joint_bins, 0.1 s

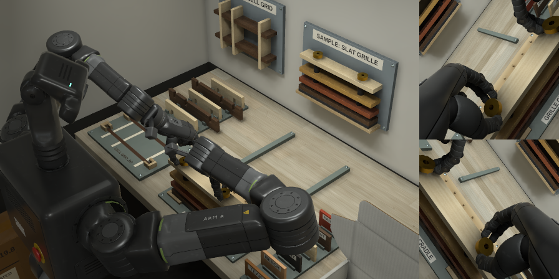R joints 109 44 -103 134 62 -67 74, 380 -80 1005, 0 0 -100, 91 42 0, 25, tips 16 27 124, 24 66 125, 6 67 126, -10 43 56, -22 42 51. L joints 107 46 -100 135 62 -69 73, 379 89 1005, 0 0 -100, -92 40 0, 25, tips 15 -26 124, 24 -66 126, 7 -66 126, -10 -40 66, -22 -39 60. Torso joints 298. Base. Camera -300 -1000 2040, 46 65 -61, 79 -61 -6

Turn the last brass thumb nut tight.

128 129 128 128 129 131 123 76 128 127 128 128 129 128 128 130 128 128 128 128 128 128 128 127 130 128 127 129 133 121 25 129 129 127 128 126 127 128 129 127 128 128 128 128 128 128 128 128 128 128
